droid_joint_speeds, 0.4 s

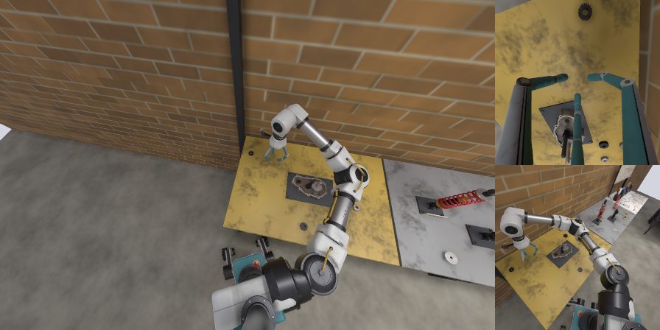R joints 96 53 -69 87 -94 107 -75, 603 -287 107, -1 0 -100, 30 -96 0, 46, tips 0 -29 200, 25 15 199, -26 15 200. Torso joints 206. Base. Camera 205 -26 925, 43 -12 -90, -27 -96 0

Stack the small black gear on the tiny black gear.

[0.05, -0.56, -0.13, -0.67, -0.15, -0.15, 0.18, 0.74, 0.000, 0.000, 0.000, 0.000, 0.000, 0.000, 0.000, 0.000, 0.000, 0.001, 0.000, 0.000, 0.000]
